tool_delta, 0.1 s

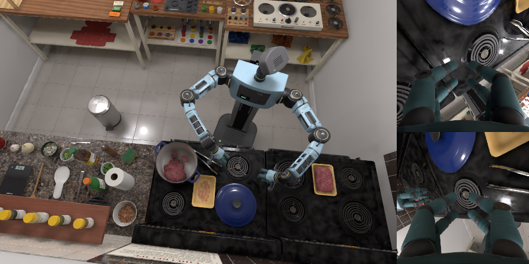R 152 1316 321, 49 82 -30, -70 58 42, 18, tips 19 -17 131, 19 17 131, -19 17 131, -19 -17 131. L 398 1369 236, -38 90 22, -79 -44 43, 18, tips 19 17 131, 19 -17 131, -19 -17 131, -19 17 131. Base. Camera 1490, -1 93 37, 100 1 0

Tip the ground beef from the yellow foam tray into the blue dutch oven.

R500501499500500500501t500500500i500500500m500500500r500500500 L500501500500500500501t500500500i500500500m500500500r500500500 B500503503
